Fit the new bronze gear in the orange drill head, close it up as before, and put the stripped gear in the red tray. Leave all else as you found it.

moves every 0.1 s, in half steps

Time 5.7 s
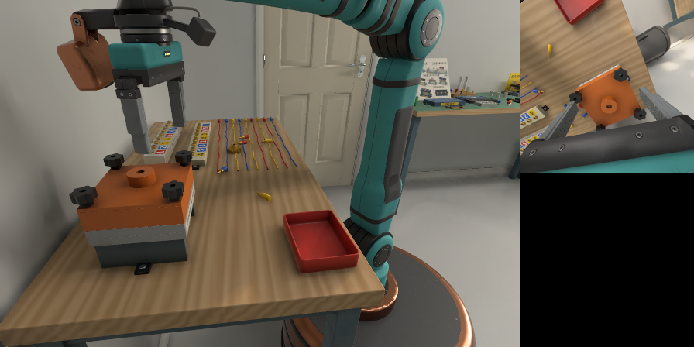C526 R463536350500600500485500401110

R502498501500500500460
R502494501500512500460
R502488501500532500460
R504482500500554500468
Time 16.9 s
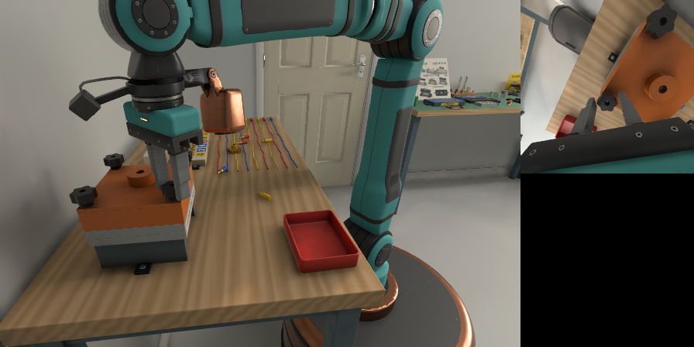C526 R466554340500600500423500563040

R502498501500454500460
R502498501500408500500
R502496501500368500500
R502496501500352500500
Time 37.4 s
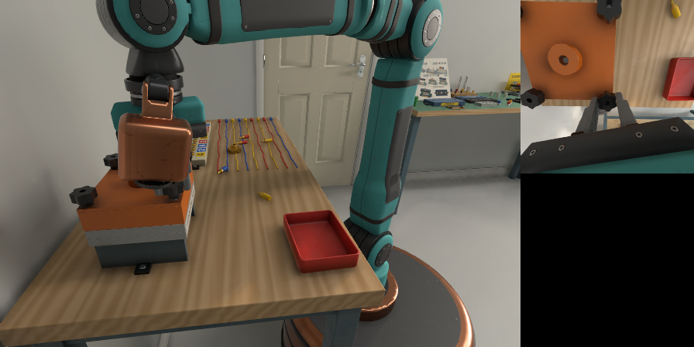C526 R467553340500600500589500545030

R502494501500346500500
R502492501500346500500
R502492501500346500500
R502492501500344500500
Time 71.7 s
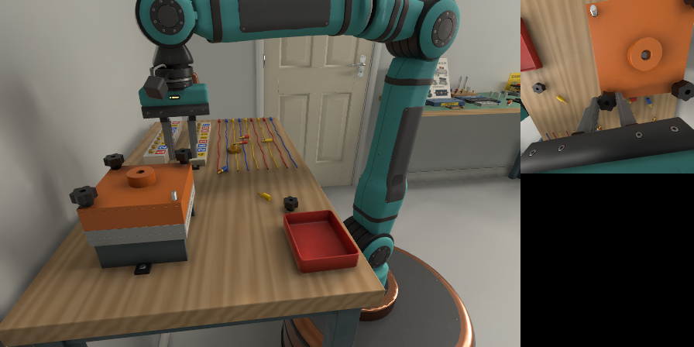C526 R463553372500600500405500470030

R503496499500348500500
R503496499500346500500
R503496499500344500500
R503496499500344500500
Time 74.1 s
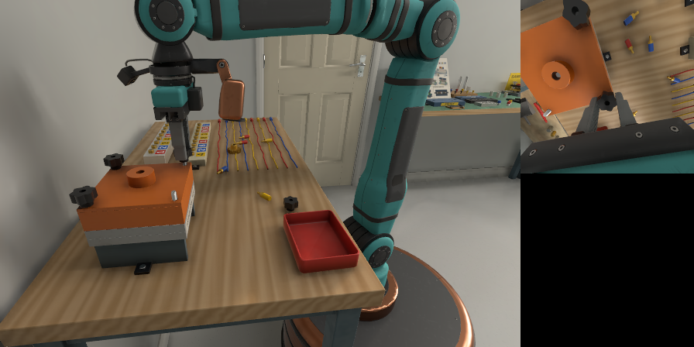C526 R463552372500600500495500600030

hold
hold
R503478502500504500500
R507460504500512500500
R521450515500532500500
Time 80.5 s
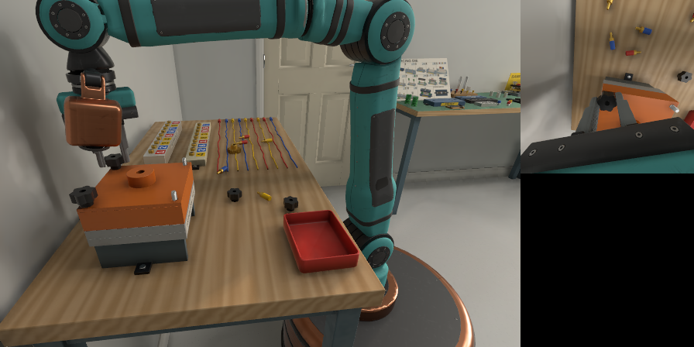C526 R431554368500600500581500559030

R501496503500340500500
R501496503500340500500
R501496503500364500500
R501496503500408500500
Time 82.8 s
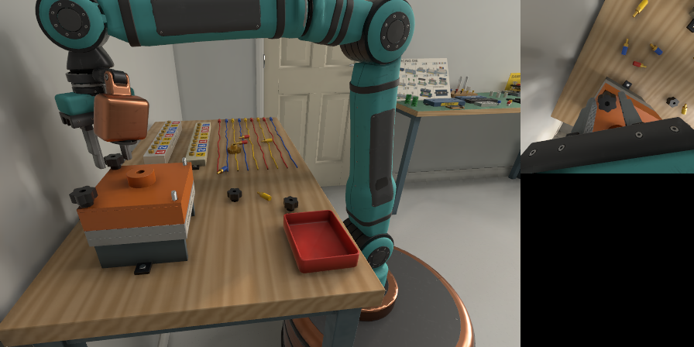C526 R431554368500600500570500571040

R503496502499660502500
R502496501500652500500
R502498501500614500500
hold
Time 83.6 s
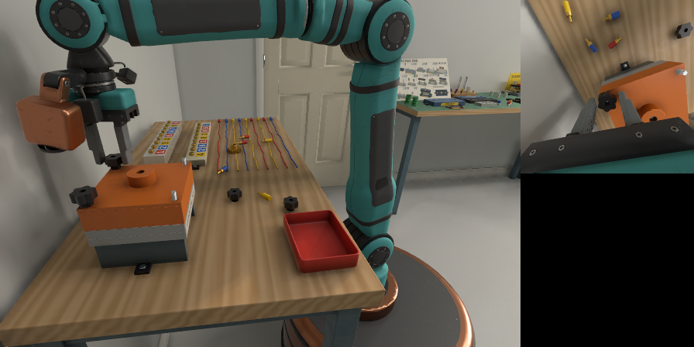C526 R431554368500600500600500497040

hold
R502498501500452500460
R502498501500406500500
R502498501500364500500
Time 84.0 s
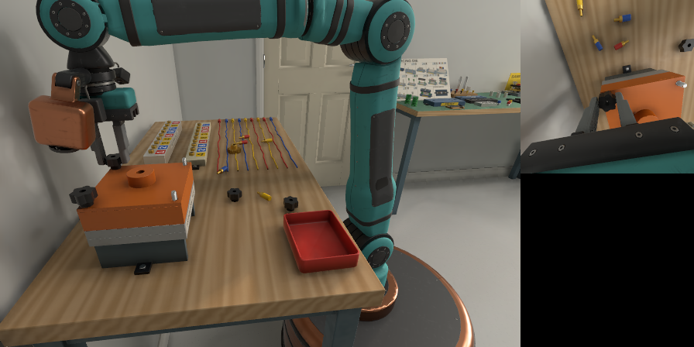C526 R431554368500600500597500523030

R503498502500348500500
R503496502500344500500
R503496502500342500500
R503496502500340500500
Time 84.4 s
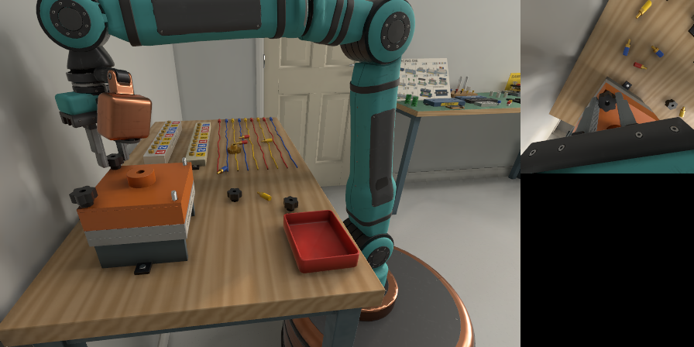C526 R431554368500600500550500587030

R503496502500348500500
R503498502500386500500
hold
hold
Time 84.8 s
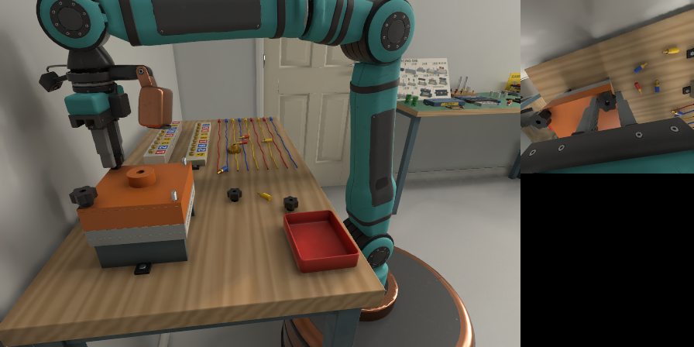C526 R431554368500600500494500600030

hold
hold
hold
R503498502500546500510
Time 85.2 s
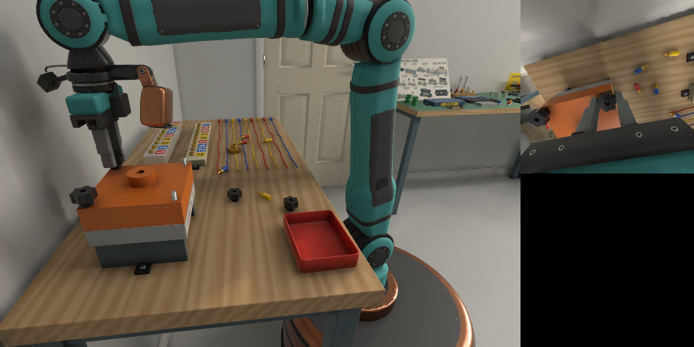C526 R431554368500600500492500600030

R503498502500594500500
R502498501500634500500
R502498501500652500500
R502498501500656500500
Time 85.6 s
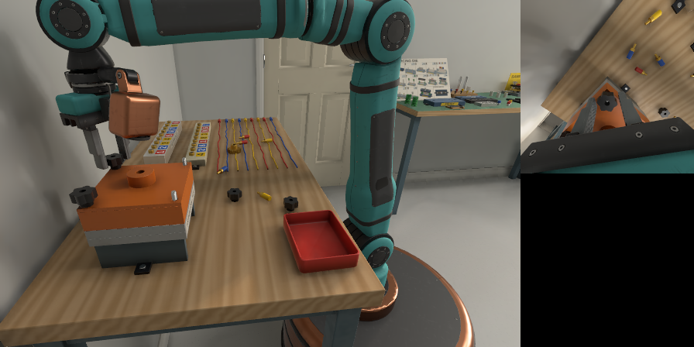C526 R431554368500600500554500584040

R502496501500658500500
R502496501500660500500
R501496503499652502500
R502498504499614502500
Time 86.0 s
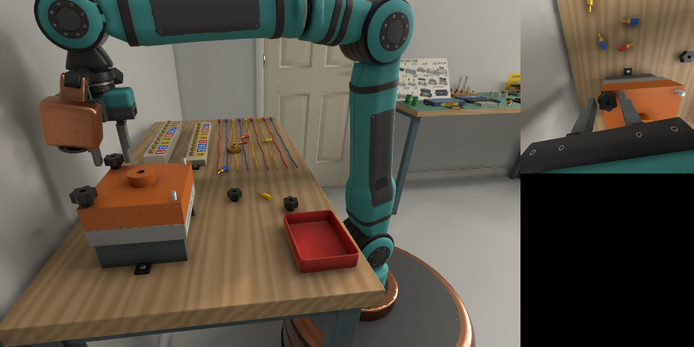C526 R431554368500600500598500518040

hold
R503496502
R502496501500510500500
hold
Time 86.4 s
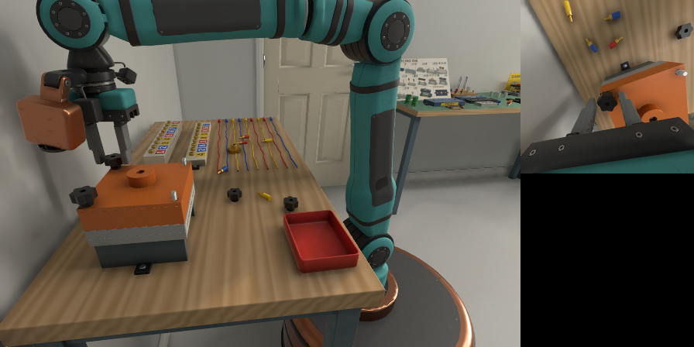C526 R431554368500600500600500498040

R502498501
hold
R503498502500492500460
R503496502500452500500
R503496502500408500500
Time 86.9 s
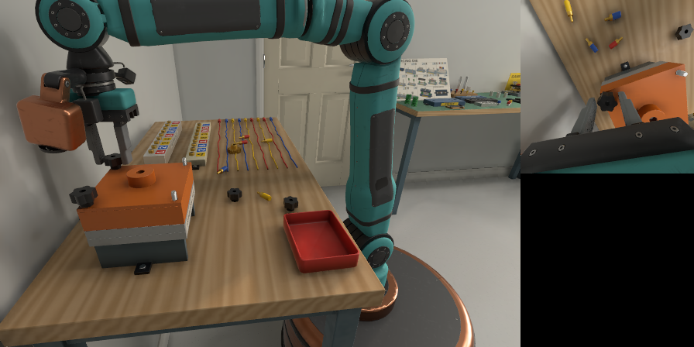C526 R431554368500600500600500502040

R502496501500370500500
R502498501500350500500
R502498501500344500500
R502498501500342500500
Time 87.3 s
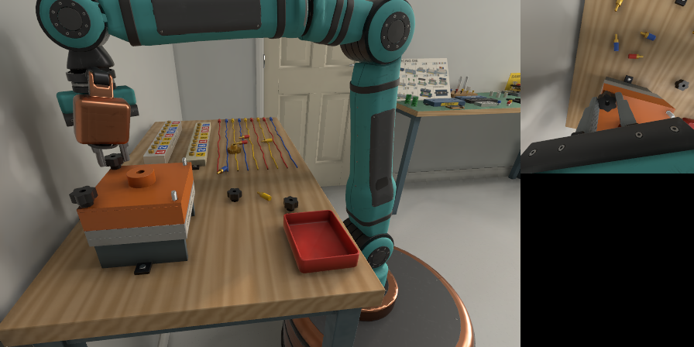C526 R431554368500600500574500567030

R502498501500342500500
R503498502500348500500
R503498502500386500500
hold
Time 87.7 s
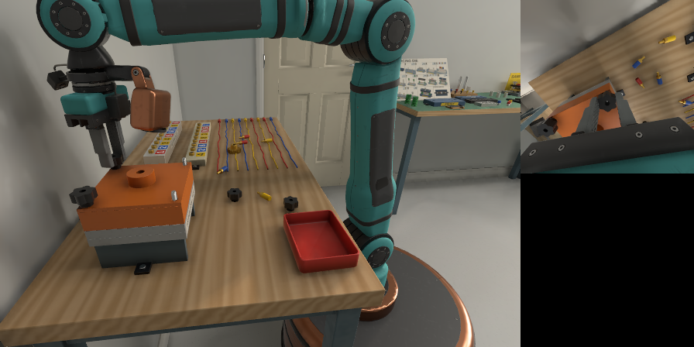C526 R431554368500600500505500600030

hold
R503498502500490500500
hold
hold
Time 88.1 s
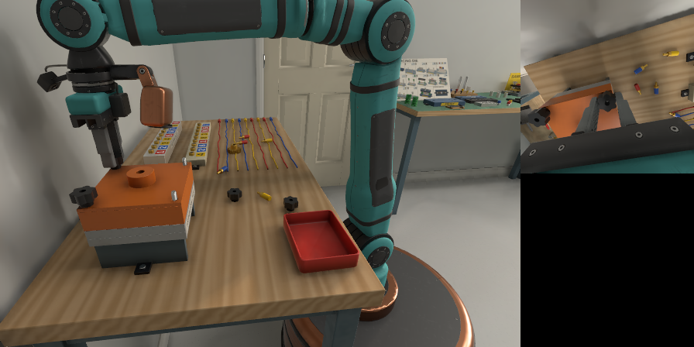C526 R431554368500600500492500600030

hold
R503498502500546500510
R503498502500594500500
R502498501500636500500
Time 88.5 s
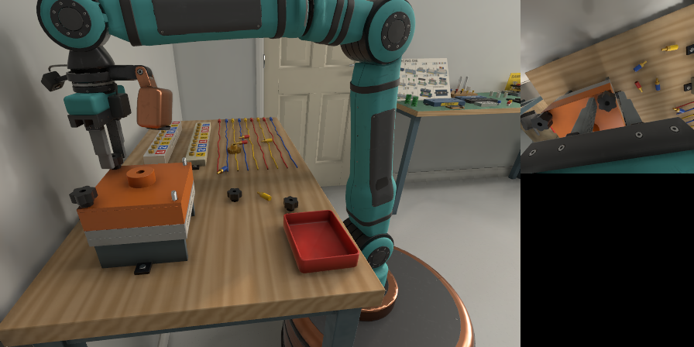C526 R431554368500600500508500600040

R502498501500652500500
R502498501498658499500
R503496502500658500500
R503496502499660502500
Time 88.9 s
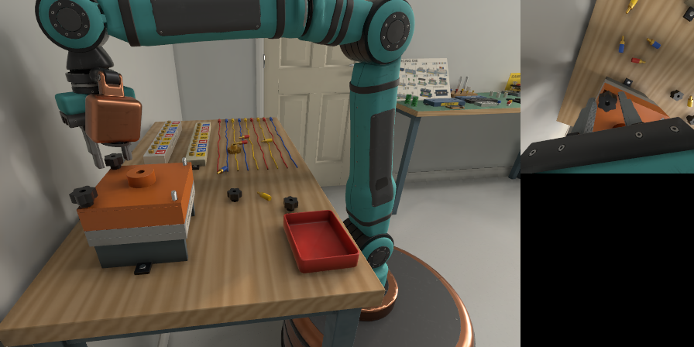C526 R431554368500600500577500563040

R502496501499652502500
R502496501499612502500
R502498501500566500500
R503498502500528500500
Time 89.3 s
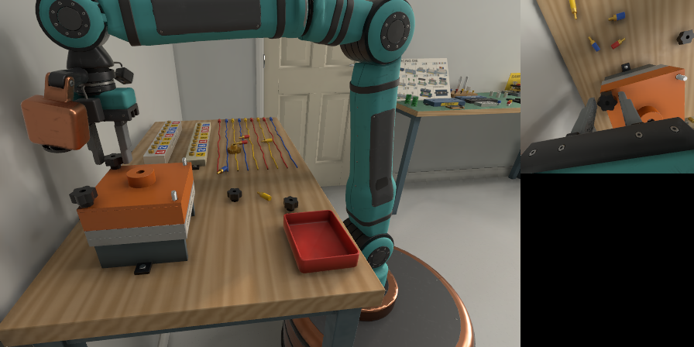C526 R431554368500600500600500505040

hold
hold
hold
R502496501500454500460
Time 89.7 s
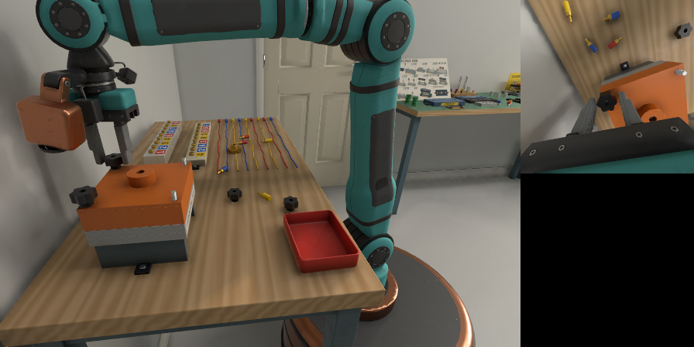C526 R431554368500600500600500498040

R502496501500408500500
R501496503500366500500
R502496501500348500500
R502496501500342500500
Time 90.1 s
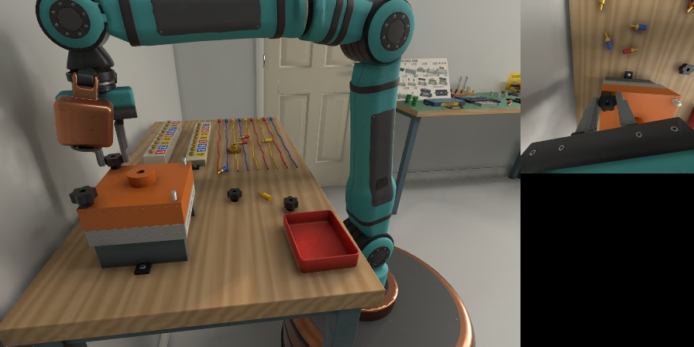C526 R431554368500600500586500550030

R502496501500340500500
R502496501500340500500
R502496501500348500500
R502496501500388500500
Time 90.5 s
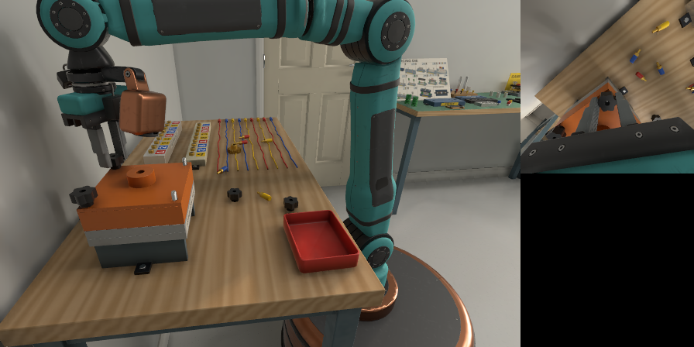C526 R431554368500600500521500598030

R502496501500432500500
hold
hold
hold
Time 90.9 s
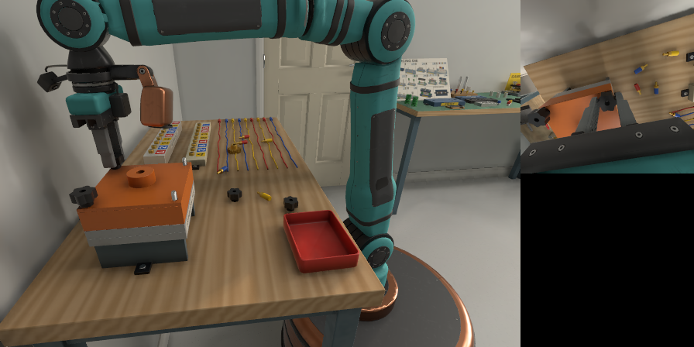C526 R431554368500600500492500600030

hold
R502496501500548500510
R502496501500594500500
R502496501500636500500
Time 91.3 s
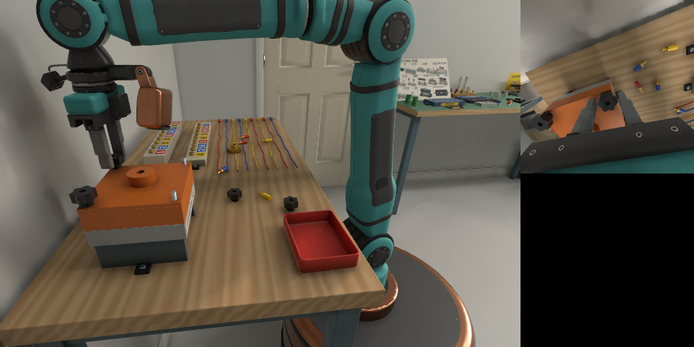C526 R431554368500600500508500600040

R501498503500652500500
R502498504498656499500
R502498504498658499500
R503496502499660502500
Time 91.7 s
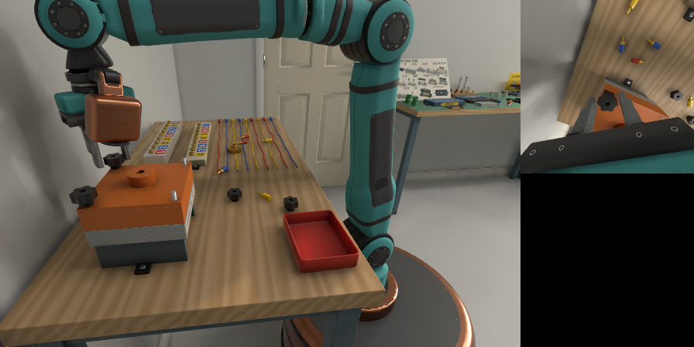C526 R431554368500600500577500564040

R503496502500652500500
R502496501499614502500
hold
hold
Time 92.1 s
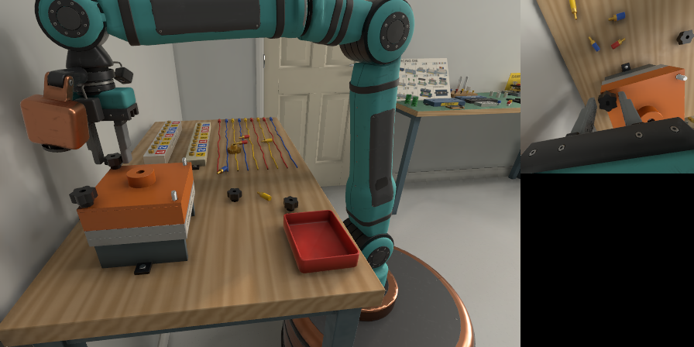C526 R431554368500600500600500502040

hold
R503498502500502500500
hold
hold
R502496501500454500460
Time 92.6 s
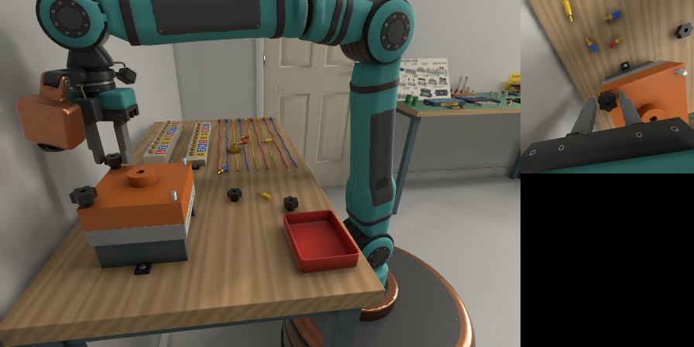C526 R431554368500600500600500498040

R502496501500406500500
R502496501500366500500
R502496501500348500500
R502496501500342500500
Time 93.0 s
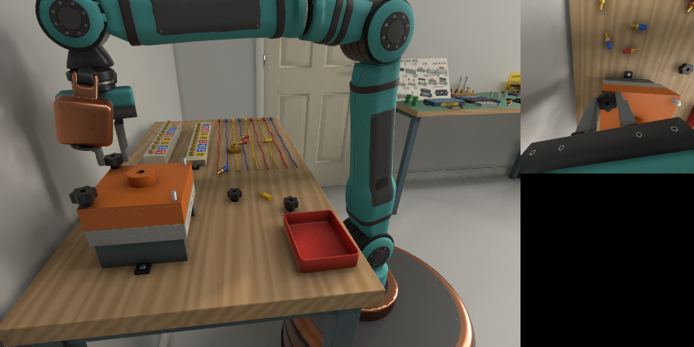C526 R431554368500600500587500550030

R502496501500340500500
R502496501500340500500
R502496501500348500500
R502496501500388500500
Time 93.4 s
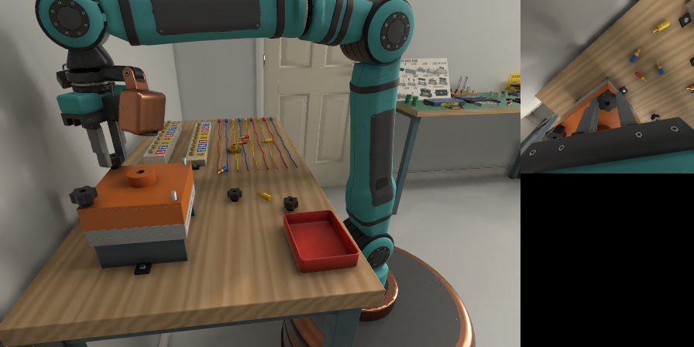C526 R431554368500600500531500595030

R502496501500432500500
hold
hold
hold
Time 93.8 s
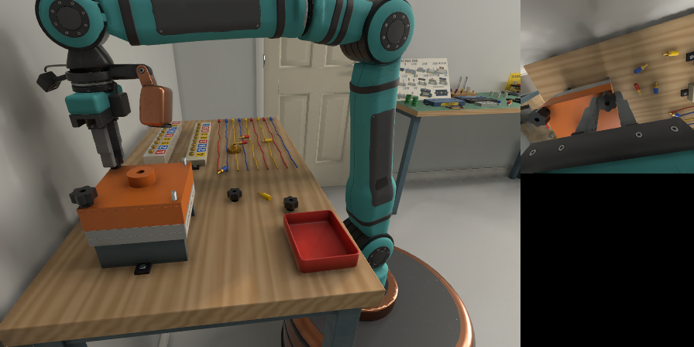C526 R431554368500600500492500600030

hold
R502496501500548500510
R502496501500594500500
R502496501500636500500
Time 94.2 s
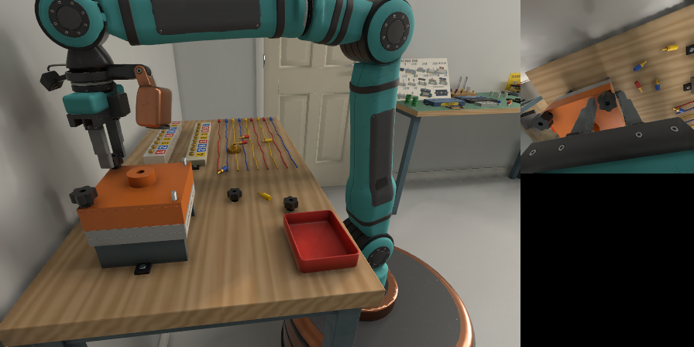C526 R431554368500600500500500600040

R503498502500652500500
R503498502499658502500
R503498502499658502500
R503498502499660502500
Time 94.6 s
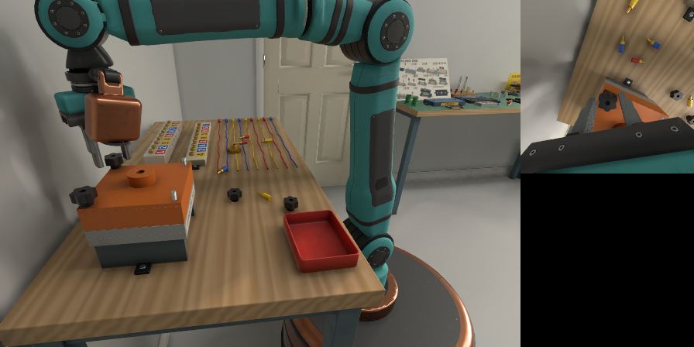C526 R431554368500600500570500571040

R503498502500652500500
R502498501500614500500
hold
hold
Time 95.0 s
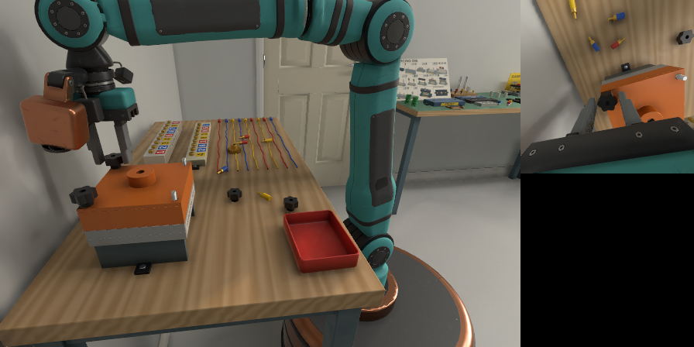C526 R431554368500600500600500502040

R503496502
hold
hold
R502498501500454500460
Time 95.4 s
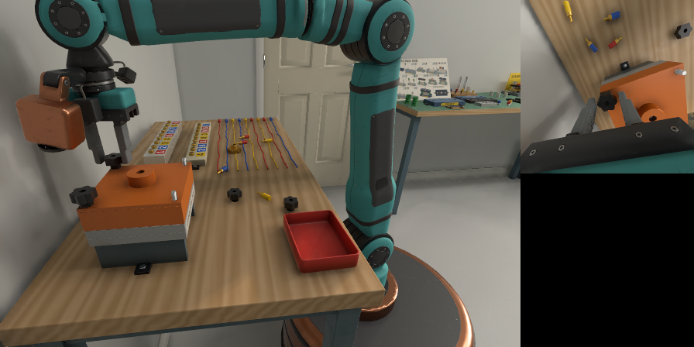C526 R431554368500600500600500498040

R501498503500408500500
R502498501500366500500
R503498502500348500500
R503498502500342500500
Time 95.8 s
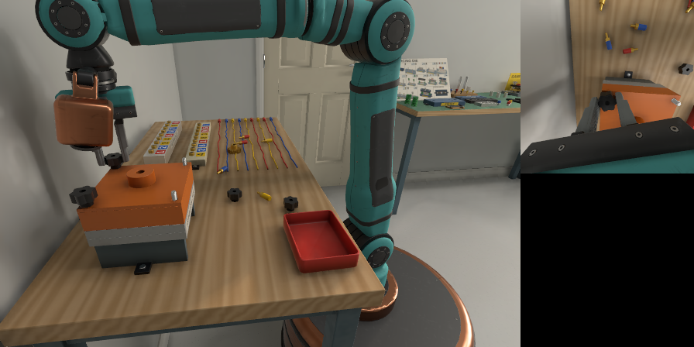C526 R431554368500600500586500550030

R501498503500342500500
R501498503500342500500
R501498503500348500500
R501498503500386500500
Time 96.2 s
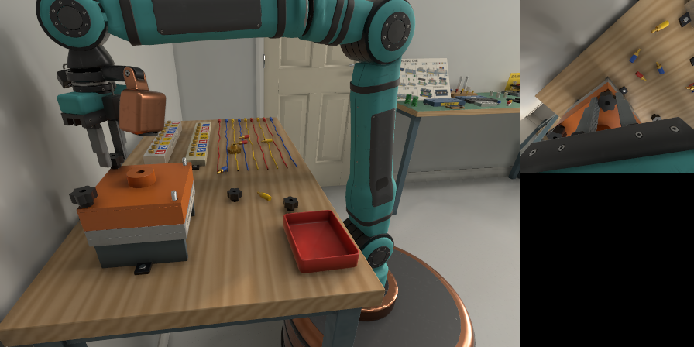C526 R431554368500600500521500598030

hold
hold
hold
hold
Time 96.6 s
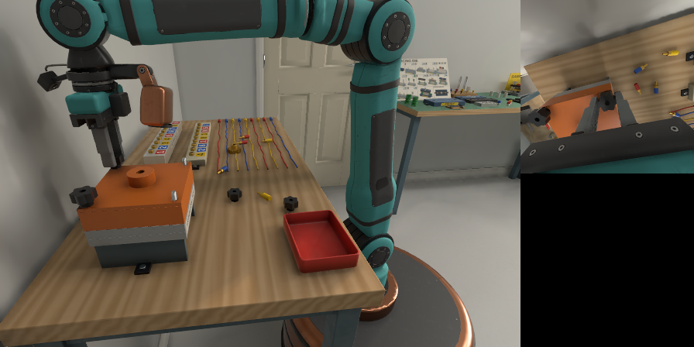C526 R431554368500600500492500600030

hold
R502498501500546500510
R502498501500592500500
R502498501500634500500
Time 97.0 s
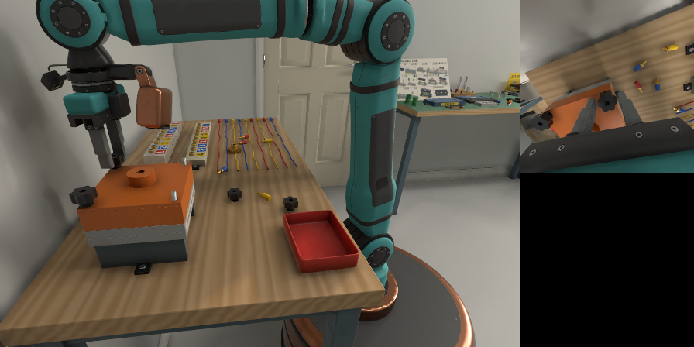C526 R431554368500600500500500600040

R503496502500652500500
R503496502500658500500
R503496502499660502500
R503496502499660502500
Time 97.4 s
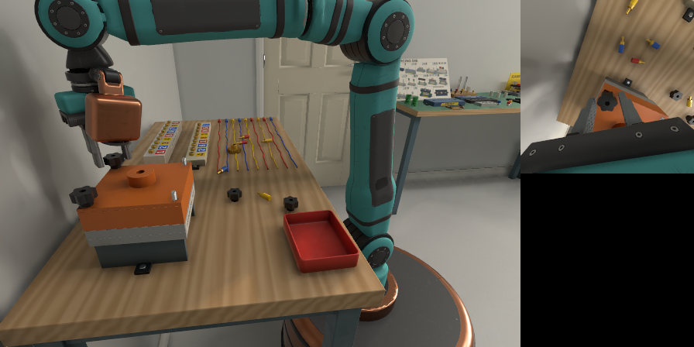C526 R431554368500600501577499563040

R503496502499652502500
R503496502499612502500
R502498501500568500500
hold
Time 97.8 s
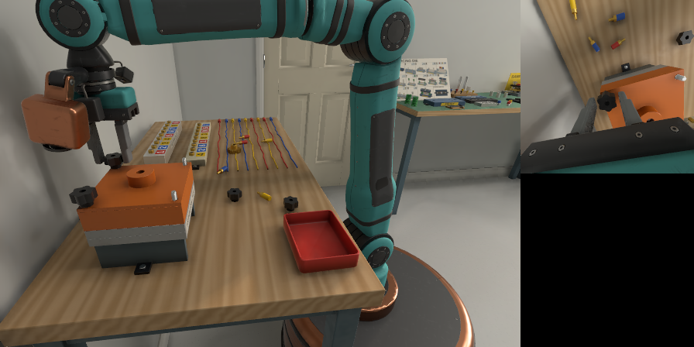C526 R431554368500600500600500502040

hold
hold
hold
R503496502499452502460
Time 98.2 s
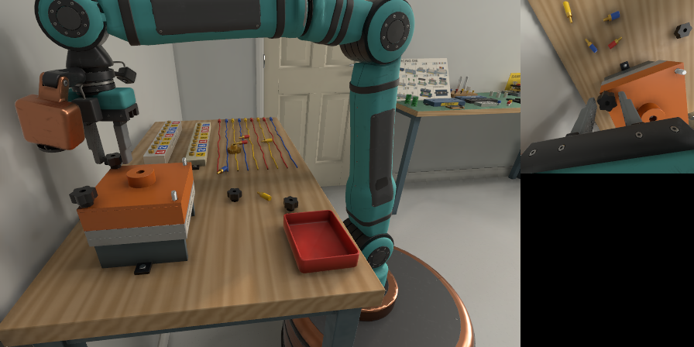C526 R431554368500600500600500497040

R503496502499406502500
R503496502500364500500
R503496502500348500500
R503496502500342500500
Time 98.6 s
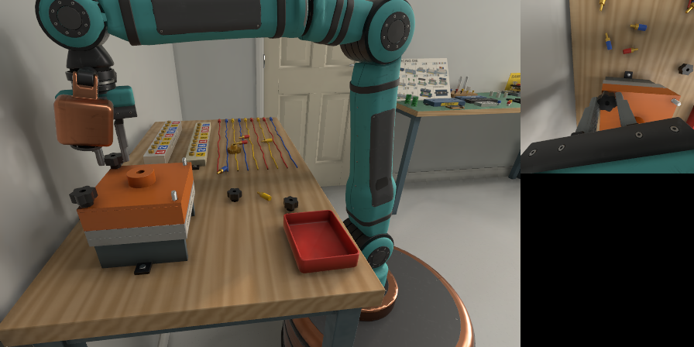C526 R431554368500600500586500550030

R503496502500342500500
R502496504500342500500
R502496504500348500500
R502496504500386500500
